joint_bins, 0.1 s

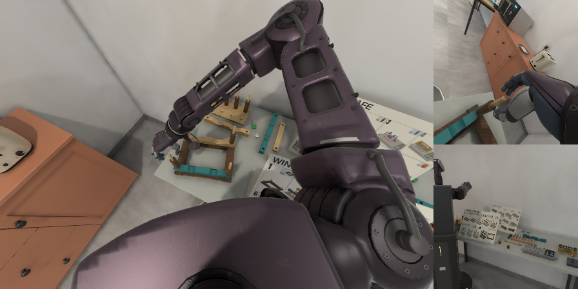R joints 101 16 -124 117 77 -20 13, 344 98 180, -2 3 -100, -6 100 3, 37, tips 13 15 104, 20 65 105, 5 65 105, -8 33 56, -18 33 50. Torso joints 722. Base. Camera 113 -16 643, 44 -10 -89, -23 -97 0

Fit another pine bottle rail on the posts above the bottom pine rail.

135 140 132 135 153 121 103 120 128 128 128 128 128 128 128 128 128 128 128 128 128 128 128 128 128 128 128
